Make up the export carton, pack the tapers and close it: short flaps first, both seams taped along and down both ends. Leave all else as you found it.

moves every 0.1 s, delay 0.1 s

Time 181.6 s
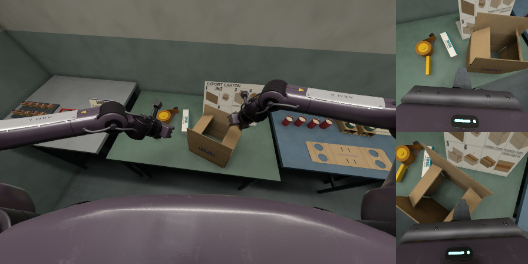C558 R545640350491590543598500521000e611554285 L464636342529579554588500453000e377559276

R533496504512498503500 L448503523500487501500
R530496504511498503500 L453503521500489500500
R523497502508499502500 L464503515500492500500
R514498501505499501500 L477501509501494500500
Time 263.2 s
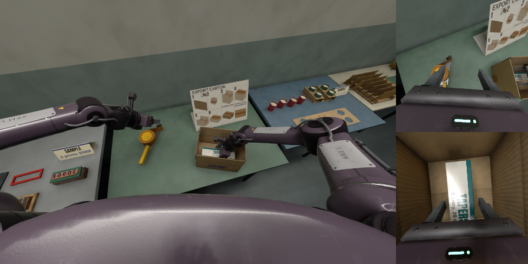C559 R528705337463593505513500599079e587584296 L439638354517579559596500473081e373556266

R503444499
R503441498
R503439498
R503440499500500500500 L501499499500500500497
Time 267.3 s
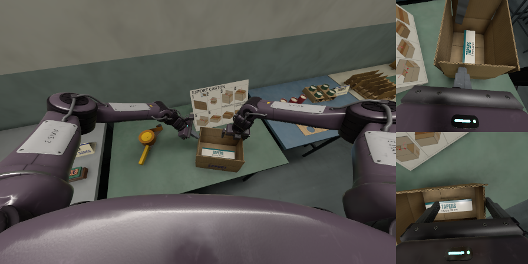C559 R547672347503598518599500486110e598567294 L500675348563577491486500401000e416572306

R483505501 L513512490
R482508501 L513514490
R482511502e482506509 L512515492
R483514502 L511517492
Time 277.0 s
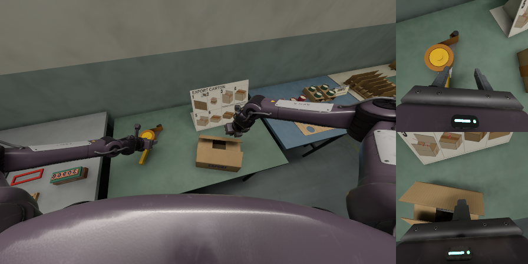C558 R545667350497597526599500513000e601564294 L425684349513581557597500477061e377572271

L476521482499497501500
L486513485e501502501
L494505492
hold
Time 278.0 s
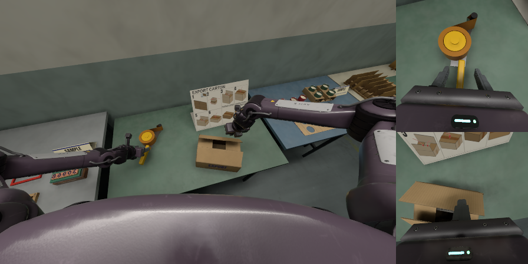C558 R545667350497597526599500513000e601564294 L413694342510582557598500482061e377574269

hold
hold
hold
L501504500
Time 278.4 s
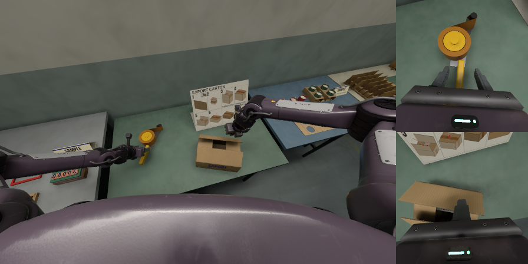C558 R546667350497597526599500513000e601564294 L413694342510582557598500482061e377574269

L501510502
L501518504
L501524506
L501527506
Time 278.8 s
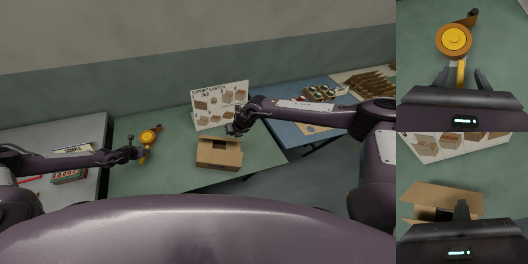C558 R546667350497597526599500513000e601564294 L413701344510582557598500482061e379578272

L501526506500500500492
L501521505
L502514504500500500485
L501508502
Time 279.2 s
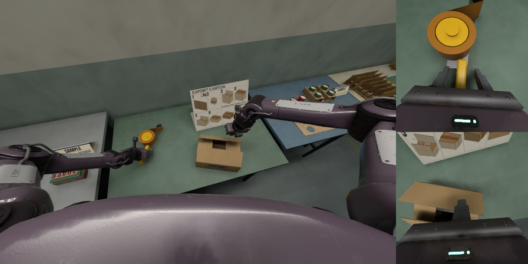C559 R546667350497597526599500513000e601564293 L413711346510582556598500482061e386586276

L501505500
hold
hold
L500498500500500500460
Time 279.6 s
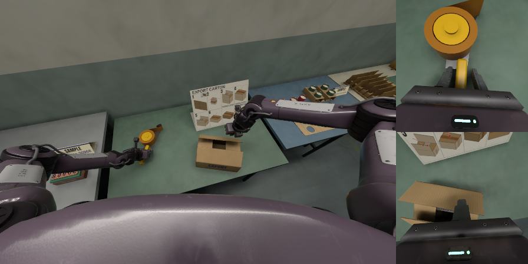C558 R546667350497597526599500513000e601564294 L414714347510582556598500482046e388589277

L500499499500500500460
L500499499500500500468
hold
hold
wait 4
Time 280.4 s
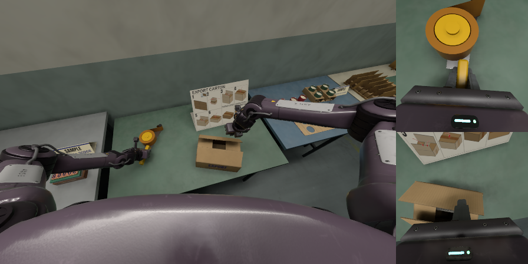C558 R546667350497597526599500513000e601564294 L413713347510582556598500482022e388589277

hold
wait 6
L500494500
L501486500
L503473502
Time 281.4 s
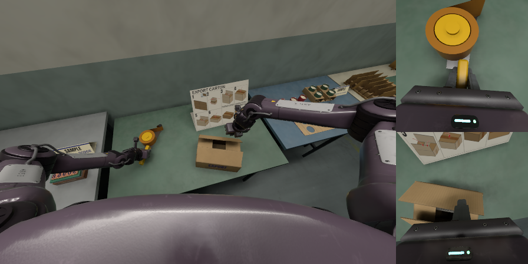C558 R546667350497597526599500513000e601564294 L413713347510582556598500482022e387588277

L506461501502501500500
L512452502503501500500
L519449503503502500500
R504498498501498501500 L527450506502501498500e490478495
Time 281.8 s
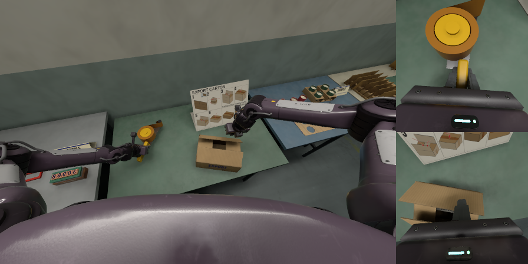C559 R546667350497597526599500513000e602564293 L416698347511582556598500481022e381578273

R509495497502496501500 L532451508501500495500e494481499
R520489494503492502500 L535450507499496490500
R530483490505488503500 L535450505497491484500
R538477486508484505500 L535448503495488479500
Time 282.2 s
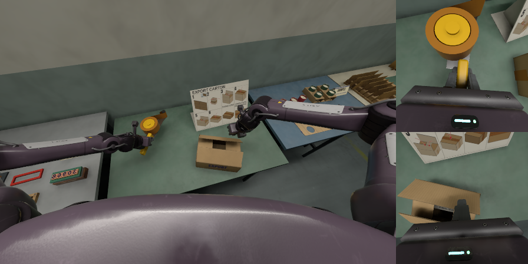C559 R550665349494596528598501520000e607562288 L429677350517582555598492483022e377569270

R543474483509481506500 L533446502493486476500
R545472483509479506500 L531445502493484475500
R545472484509479505500 L531445503492483475500
R545473484509479505500 L531446504492484475500
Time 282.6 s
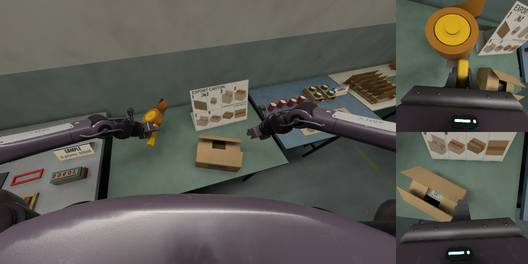C559 R565656343480591535590504542000e624557264 L441657352531580551592462503022e373564267

R544473485509480505500 L530447504493485476500
R541474485508481505500 L528449503493485477500e499493499
R537476485508482505500 L525453503494486479500e499492500
R528482488506487504500 L518464503496490484500
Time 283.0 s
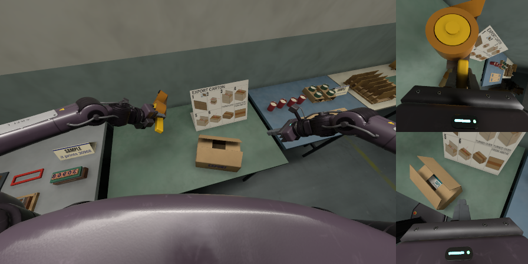C558 R585643337461584538573502569000e629556241 L455634353547572550568434531022e372560265

R518489492503491502500 L511477501498493489500
R508494496 L505488500
R501497499501499500500 L500496499500499499500
hold
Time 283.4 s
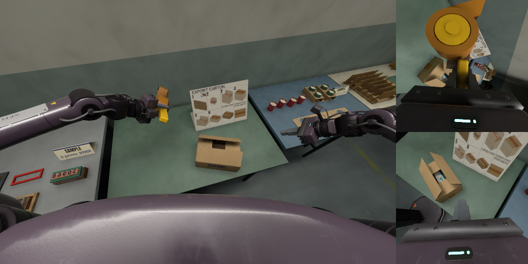C558 R596636333450579536559500581000e629556236 L462620355555565553546424545022e371559265

hold
hold
L500498499502500500500
R499500498
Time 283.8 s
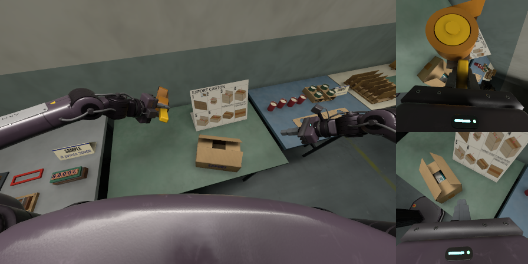C558 R596636333450579537559500581000e629556235 L462620355555565552546424546022e372559265

hold
hold
hold
B500497503
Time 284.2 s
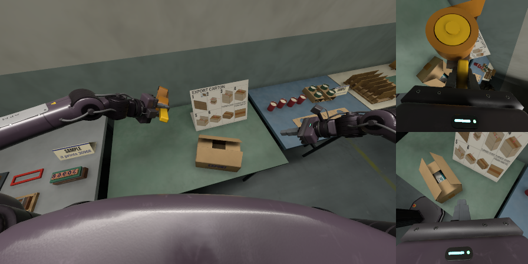C558 R596637333450579537559500581000e629556235 L462620355555564553546424545022e372559265

B500489511
L500498498 B499479523
B499468534
B499459543
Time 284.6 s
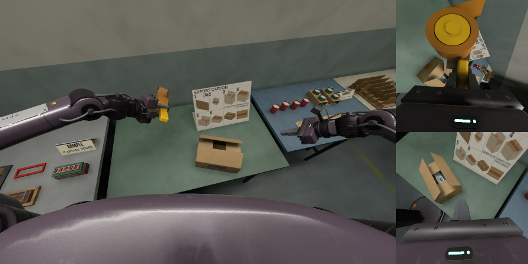C558 R596636333451579537559499581000e630556233 L463621355555564553546423545022e372559267

B500452550
L503498499502500501500 B500448555
L500499500 B500446558
B500447557
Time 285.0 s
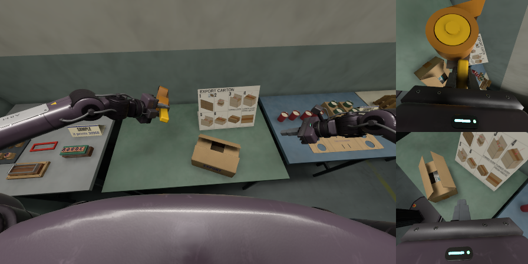C558 R596637333450579537559500581000e626556233 L462620355555564553546423544022e369559269

B500450554
B500455548
B500462541
B499472531
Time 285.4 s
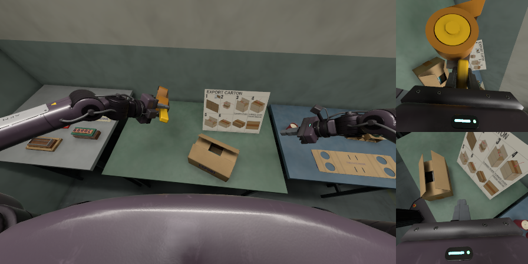C558 R595637333450579537559500581000e627556233 L462620355555564553546423545022e369559267

B499482520
B500492509
hold
hold
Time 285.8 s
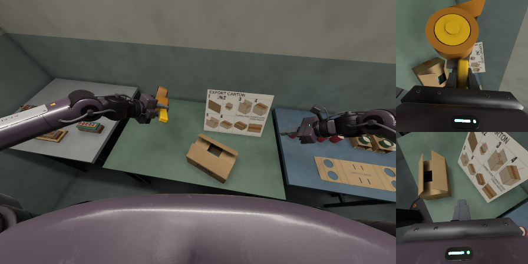C558 R595637333450579537559500581000e628556235 L461620355555564553546423545022e370559264

hold
hold
hold
R502500498 L503498497498498498500
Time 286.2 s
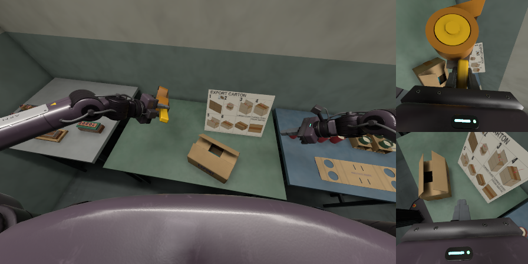C558 R596636333450579537559500581000e630556235 L462621355555564553546423545022e372559265

R501499498 L506497495495495495500
R501499498 L510496492490491490500
L514495490486487485500
L516495488483484482500
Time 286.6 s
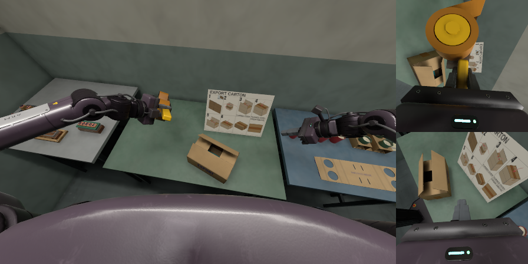C558 R596637333450579537559500581000e629556235 L466620352557565551531426559022e372559266

L518495487482482481500
L518495487482482481500
L518495487481482481500
R500499499 L518495487480482481500
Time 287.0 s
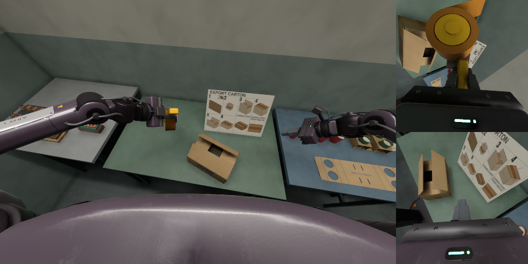C558 R596637333450579537559500581000e629556235 L474618347562562548492444582022e372561267

L518494487481482481500
L518495487481482481500
L518494488480482480500
R499499498 L518494487480482480500
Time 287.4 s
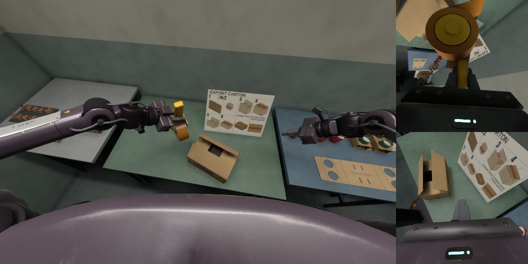C558 R597637333450579537559500581000e629556235 L483617342567557548456479587022e373563268

L517495487480482481500e503505505
L517495487480482481500e505504507
L517495488480482481500
L519495488480483481500
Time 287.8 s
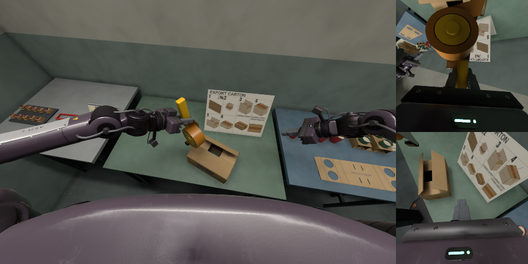C558 R596637333450579537559500581000e629556235 L491615337570552550433521571022e374566270

L521495487482484482500
L528497484487488487500
L536500482492492494500
L546502480497496500500e535521540
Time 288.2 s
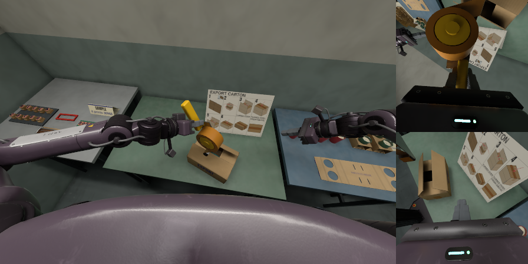C558 R597637333450579537559500581000e629556235 L503614332569548553428551548022e378571275

L553503479501499504500e546522545
L555503478503500505500e555523542
L555504476504500505500e561522536
L554504475504501506500e566521529
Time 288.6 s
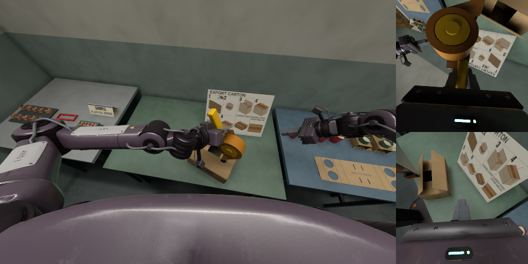C558 R596637333450579537559500581000e629556235 L526616323564552557423544546022e398581293

L554503476504501506500e570521520
R498499500 L554504477503501505500e569520511
R497501503500499500500 L551508477503501506500e567514505
R494505510500496500500 L543518481504501507500e559503503
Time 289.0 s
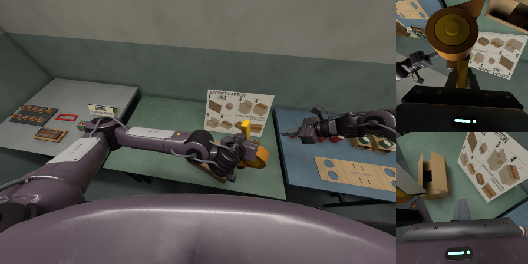C558 R596637333450579537559500581000e629556235 L550619314559554560419533549022e428590303

R490509519500493500500 L534530485505501507500
R482514526500490500500 L522541490505501508500
R474516528500488500500 L510548495504500508500
R462515520500486500500 L501548499503500505500
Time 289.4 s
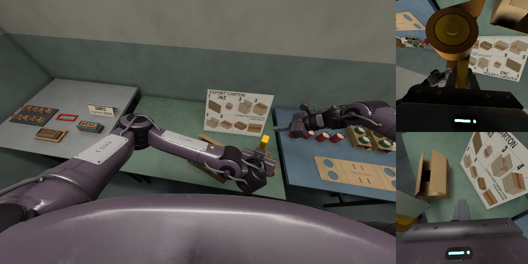C558 R590642343446578530548500588000e627555248 L564634308551556565416518551022e450589304

R451512511501485501510 L495543501502501503500
R443510504502485502506 L493533501
R440509502501486503540 L493522500e506497500
R439510503501486505540 L496511500
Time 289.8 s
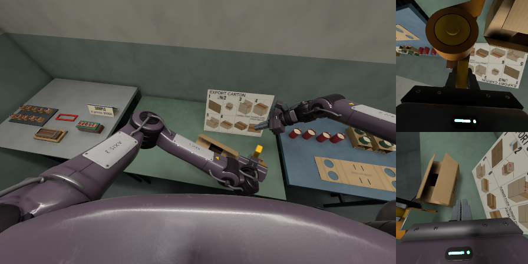C559 R568648348438577517527500596009e622557265 L563652309549557566416513552022e458586304

R439512503501485506540e476511539 L498503500
R440512499501486506540e475510534
R442512493501488505540 L498499499
R446514483501491503540
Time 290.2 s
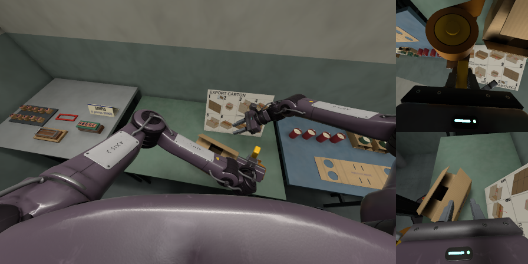C559 R542654348430571503505501600046e613562280 L563654309549557566416513552022e460586303

R448515474501493501540 L499498497500500499500
R452515470501494501540
R456514471500494500540
R467511478500496500540
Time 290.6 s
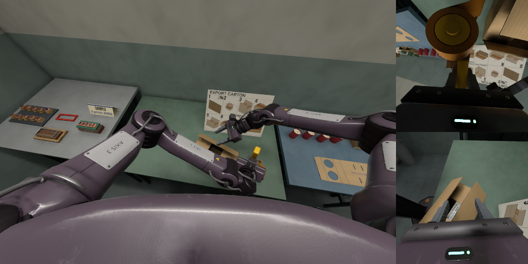C558 R522661339428569496495500600062e606568287 L563654309549557566416513552022e460585304

R478506486500498500533
R490503492500499500500
R497500497
hold
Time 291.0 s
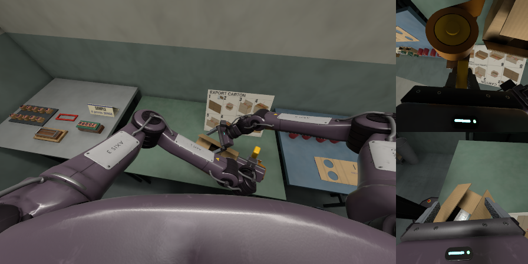C559 R512664333428569493490500600110e603571289 L563654309549557566416513552022e460585304

hold
hold
hold
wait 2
R499499499 L498498499
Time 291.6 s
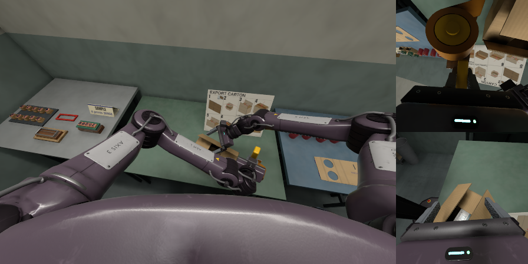C558 R512664333428569493490500600110e603571289 L563654309549557566416513552022e460585304

R498499500 L497498499
L497498499
R498499499
hold
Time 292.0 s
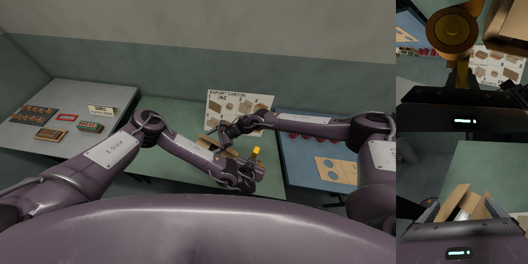C558 R512664333428569493490500600110e603571289 L563654309549557566416513552022e460585304

hold
R500506499
R500515500500500500493
R500523500500499500500
R500527500500496500478
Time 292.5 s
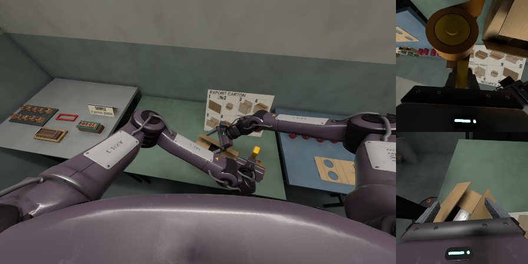C558 R512668333428569493490500600110e602573290 L563654309549557566416513552022e460585304

R499526499500491500500
R499523498501486499475
R500524497500485499500
R499524498500486499500
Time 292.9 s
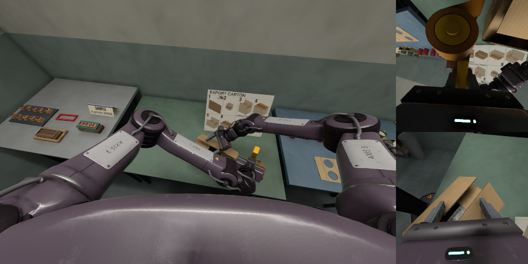C558 R512679333430569484477500597081e592578295 L563654309549557566416513552022e459585304

R499521499500490499500 L496499500
R500518499501494499500 L493501502499500499500
R500513499 L488502505499501500500
R500508499 L486502506
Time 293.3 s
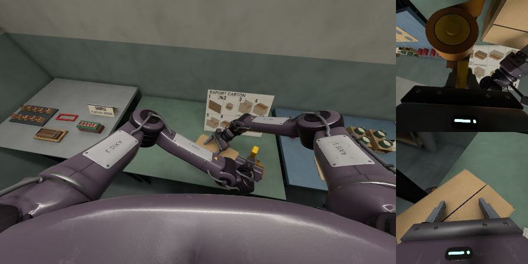C558 R512687333433569472462500592081e581582300 L561655310550557565416514552022e459585305

R500505498500500499500 L486501507
L487500506
L488500505
L490499505
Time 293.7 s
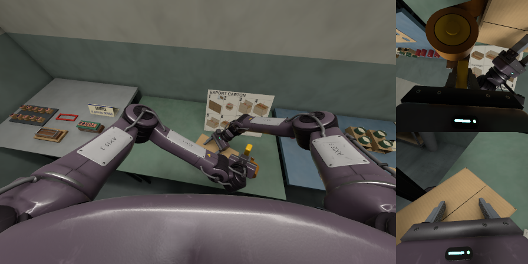C558 R512688334433569472461500592081e580583300 L556656313550558565416514553022e454582307

L492499505501500502500
L493499505
L493499504
hold
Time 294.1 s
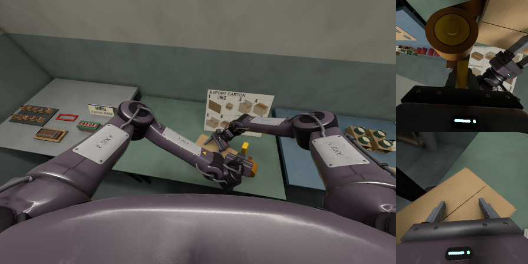C558 R512688334433569472461500592081e579583300 L554656314552558563417518552022e451581308

hold
hold
L496497502
L496493502
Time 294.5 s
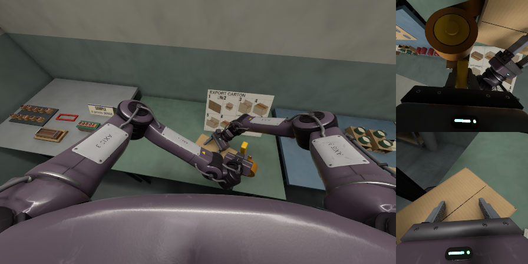C558 R512688334433569472461500592081e579583300 L554656315552557563417518552022e451580308

L495488502
L495484502
L496481502
L496480502e494502500
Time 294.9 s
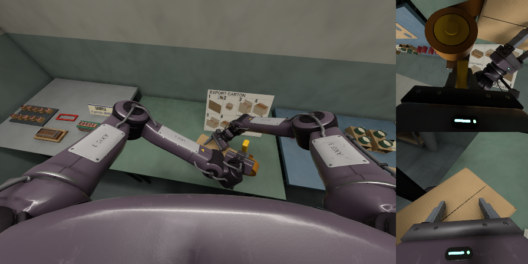C558 R512688334433569472461500592081e579583300 L554650314552558563417518552022e448581308

L495481503
L494483504
L491488506
L487492507502500502500
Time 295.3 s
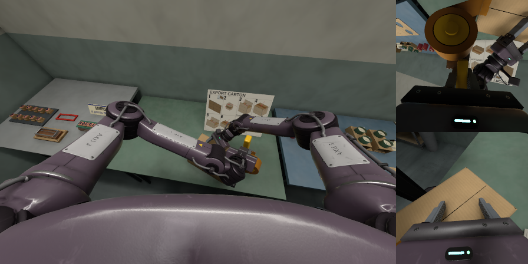C558 R512688334433569472461500592081e579583300 L553642315552558563417517552022e445581309

L485497508501500501500
L485500509501500502500
L487502508
L491503505501500502500
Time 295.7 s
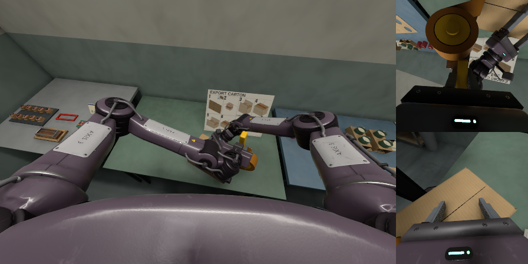C558 R512688334433569472461500592081e580583301 L549640318553557563417519552022e439578310

hold
hold
L498503500
hold
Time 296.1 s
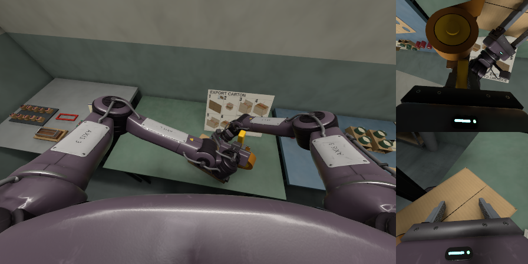C558 R512688334433569472461500592081e580583301 L547640319552557563417518553022e438578310

hold
R501500499500501499500
R502496501500502499486
R505488506501503498500
R509482511502504498460
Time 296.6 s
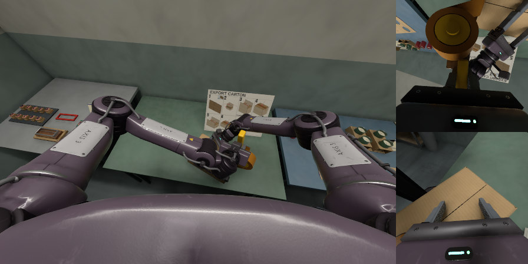C558 R513688334433569472462500593081e581582300 L547640319552557563417518553022e438578310

R517485517502503496460
R523493521502502494460
R522502521502501495460
R519510516501500496464
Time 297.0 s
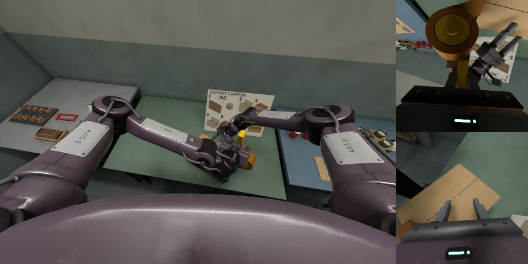C558 R520682341436574477466500594047e584577301 L547640319552557563417518553022e438577310

R511514508
R505514501501500499500
R502512498
R501507498
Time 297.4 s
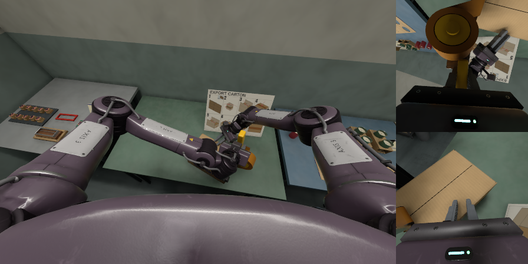C558 R526687346439576478466500594020e580580301 L547640319552557563417518553022e438577309

R500507498 L495504501499500500500
L491504505498500499500
L486504509497500497500e489490501
L481504511497499496500e484486502
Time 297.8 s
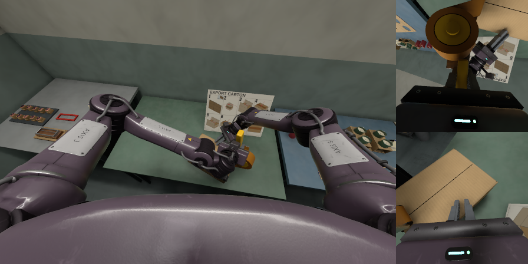C558 R526688347438576478466499594011e579581302 L546640321553556563417520552022e436576311

L478505513497499496500e480487501
L476505515496499496500e477488499
L473506516496499496500e476487498
L472506516496500495500
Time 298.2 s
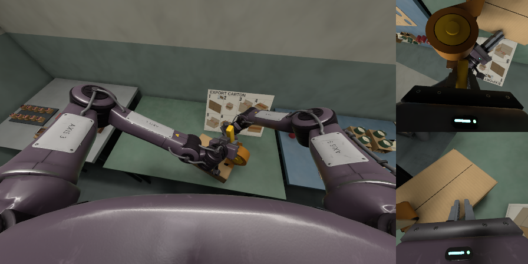C558 R526688347438575478466499594011e579581302 L538641326558555560419530550022e428569312

L472507516496500495500
L471507516496499496500e466507487
L471507516496499495500e464513483
L471507516496500495500e465511481
